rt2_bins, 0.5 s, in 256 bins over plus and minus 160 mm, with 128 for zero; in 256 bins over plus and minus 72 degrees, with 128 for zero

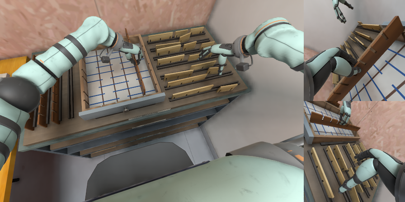R 402 -347 191, 0 0 -100, 91 42 0, 81, tips 13 -10 103, 18 89 104, 3 90 105. L 546 -82 127, 6 -11 -99, 6 99 -10, 0, tips 14 -34 104, 19 -46 106, 5 -46 106. Base. Camera 124 -21 587, 42 -15 -89, -27 -96 3

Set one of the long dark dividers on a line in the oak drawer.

0 128 128 128 128 128 128 0 128 128 128 128 128 128 128 128 128 128 127 124 127 128 127 255 128 128 128 128 128 128 128 128 128 128 128 128
